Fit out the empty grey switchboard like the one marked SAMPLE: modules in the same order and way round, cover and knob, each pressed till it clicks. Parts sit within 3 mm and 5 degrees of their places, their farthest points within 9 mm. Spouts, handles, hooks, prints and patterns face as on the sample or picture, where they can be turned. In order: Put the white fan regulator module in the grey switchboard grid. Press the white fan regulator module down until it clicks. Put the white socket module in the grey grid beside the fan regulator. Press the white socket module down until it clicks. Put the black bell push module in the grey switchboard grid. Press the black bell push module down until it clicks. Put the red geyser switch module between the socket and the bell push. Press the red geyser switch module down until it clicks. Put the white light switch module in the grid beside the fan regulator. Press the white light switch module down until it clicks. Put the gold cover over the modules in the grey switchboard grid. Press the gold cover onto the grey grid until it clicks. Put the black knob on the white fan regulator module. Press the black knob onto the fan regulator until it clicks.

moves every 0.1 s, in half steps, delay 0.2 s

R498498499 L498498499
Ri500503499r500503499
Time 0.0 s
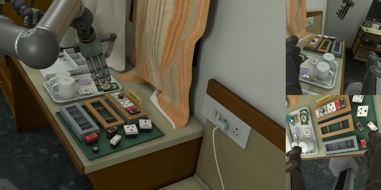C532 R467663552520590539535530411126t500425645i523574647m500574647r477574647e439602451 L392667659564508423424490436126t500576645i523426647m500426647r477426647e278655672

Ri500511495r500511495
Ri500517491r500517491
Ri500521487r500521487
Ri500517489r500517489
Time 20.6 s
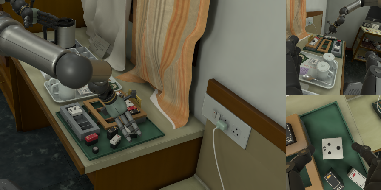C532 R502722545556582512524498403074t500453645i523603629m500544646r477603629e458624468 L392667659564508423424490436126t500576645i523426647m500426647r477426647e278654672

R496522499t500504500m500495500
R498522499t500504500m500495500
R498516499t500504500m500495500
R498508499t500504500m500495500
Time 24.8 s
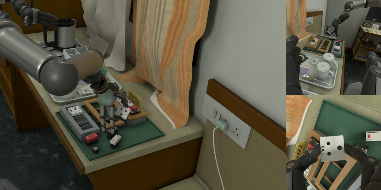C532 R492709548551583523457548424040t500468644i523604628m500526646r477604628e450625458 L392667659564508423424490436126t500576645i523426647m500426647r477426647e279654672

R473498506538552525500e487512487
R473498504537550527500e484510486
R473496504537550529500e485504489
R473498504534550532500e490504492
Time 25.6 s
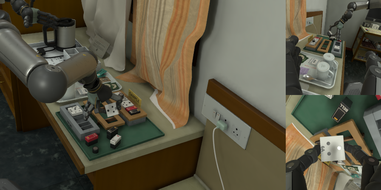C532 R482709550540585534409541504040t500468644i523604628m500526646r477604628e444627452 L392666659564508423424490436126t500576645i523426647m500426647r477426647e279654672

R473498504527554538500
R473498504525552540500e493508496
R473498506524554542500
R475498506522552541500
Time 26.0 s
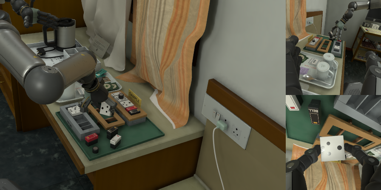C532 R475709551530587539415506552040t500468644i523604628m500526646r477604628e442628451 L392667659564508423424490436126t500576645i523426647m500426647r477426647e279654672

R475498505518552542500
R475496505517552545500
R475498505514552547500e502504501
R475498505512552546500e501510503
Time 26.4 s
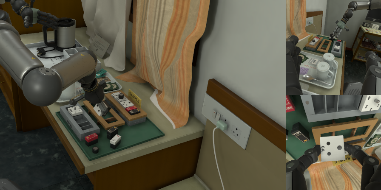C532 R470709553519588543445473579040t500468644i523604628m500526646r477604628e441628450 L392667659564508423424490436126t500576645i523426647m500426647r477426647e279654672

R475498505510552547500
R473498504507554549500
R475498506505552550500
R475498506504552552500
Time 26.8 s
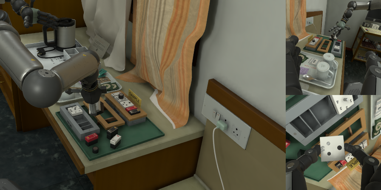C532 R464709554505589546493454589040t500468644i523604628m500526646r477604628e441630450 L392667659564508423424490436126t500576645i523426647m500426647r477426647e279654672

R475498505500550551500
R475498505497552554500e511504510
R475500506495550555500e513502511
R475508505491548552500e516502514
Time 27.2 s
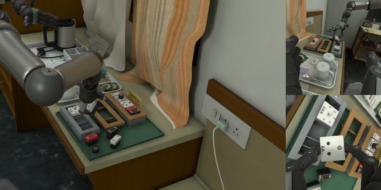C532 R459710555490587548545461580040t500468644i523604628m500526646r477604628e442629451 L392667659564508423424490436126t500576645i523426647m500426647r477426647e279654672

R478518503491542547500e516500514
R482522504491534539500e522492518
R487520502494524525500e520482515
R494512500498512514500
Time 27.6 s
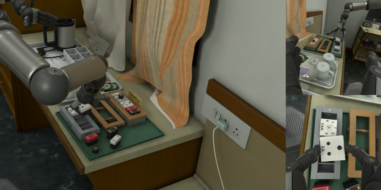C532 R454712557475583549580489559040t500468644i523604628m500526646r477604628e445630454 L392667659564508423424490436126t500576645i523426647m500426647r477426647e279654672

R496504499
hold
hold
hold
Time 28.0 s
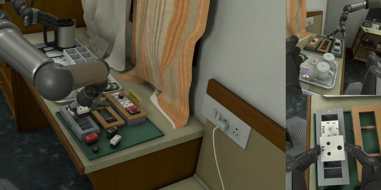C532 R452715557471582550585498552040t500468644i523604628m500526646r477604628e447627455 L392667659564508423424490436126t500576645i523426647m500426647r477426647e279654672

R496500499500502500500
R494504498
R493506496500502500500
R495508496
R496508499
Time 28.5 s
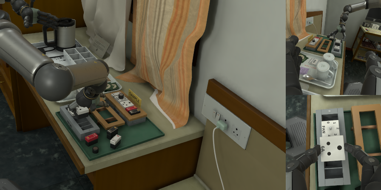C532 R452716557472582550586498552040t500468644i523604628m500526646r477604628e447627455 L392667659564508423424490436126t500576645i523426647m500426647r477426647e279654672

R498508499
R500510500
R500510500e508490507
R499508497e508490507
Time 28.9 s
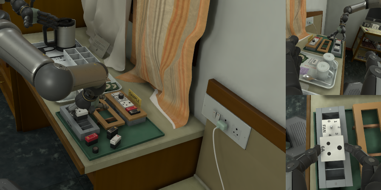C532 R451717557472582550586498551040t500468644i523604628m500526646r477604628e447627455 L392667659564508423424490436126t500576645i523426647m500426647r477426647e279654672

R498508499
R498508499
R498508499
R498508499
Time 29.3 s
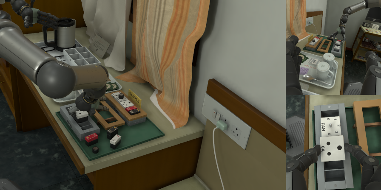C532 R452720557472582550586498551040t500468644i523604628m500526646r477604628e449626457 L392667659564508423424490436126t500576645i523426647m500426647r477426647e279654672

R498508499
R499508497
R501508498499502497500
R498508499e508492507
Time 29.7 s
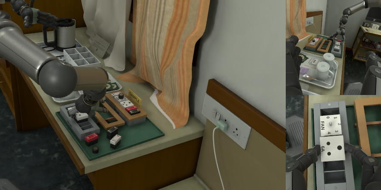C532 R451722557472582550586498551040t500468644i523604628m500526646r477604628e450626458 L392667659564508423424490436126t500576645i523426647m500426647r477426647e279654672

R498508499500500500500
R501508498
hold
hold
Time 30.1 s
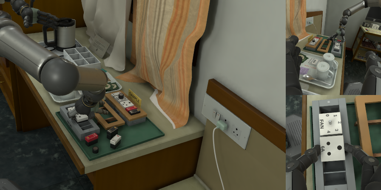C532 R451725557472582550586498551040t500468644i523604628m500526646r477604628e451625459 L391667659564508423424490436126t500576645i523426647m500426647r477426647e279654672

Rt500520494m500469487
R499498497t500503500m500494499
Rt500499500m500500501
Rm500501500
Rt500499500
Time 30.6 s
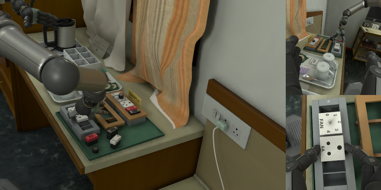C532 R451725557472582550586498551042t500467644i523604628m500527647r477604628e451625459 L391667659564508423424490436126t500576645i523426647m500426647r477426647e279654672

R498498499m500500499
R498494499501500496500t500496500m500503499
R498488499504500493500t500492500m500510499
R500480500507500492500t500492500i500499501r500499501
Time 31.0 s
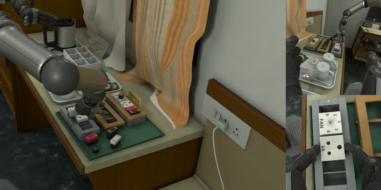C532 R451725556472582550586498551046t500466645i523604628m500529647r477604628e451625459 L392667659564508423424490436126t500576645i523426647m500426647r477426647e279654672

R504476501508500488500t500496500m500506500
R512476508509500486500t500499500m500501500
R522480511507500485500t500502500
R525488514506500487500
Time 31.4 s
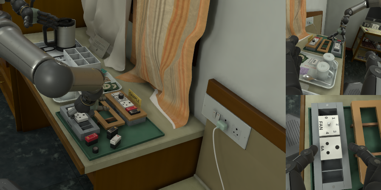C532 R452721557479581554585489551061t500459645i523603629m500538646r477603629e447625455 L392667659564508423424490436126t500576645i523426647m500426647r477426647e279654672

R523496514506500489500
R515504507
R504510501
R501514498
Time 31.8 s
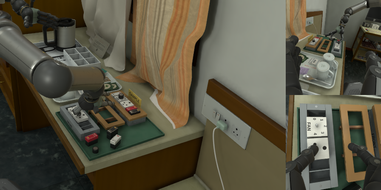C532 R458719560486581557584479550059t500461645i523603629m500537646r477603629e446625455 L392667659564508423424490436126t500576645i523426647m500426647r477426647e279654672

R501520498
R501526498t500500501
R503530499
Rt500499502
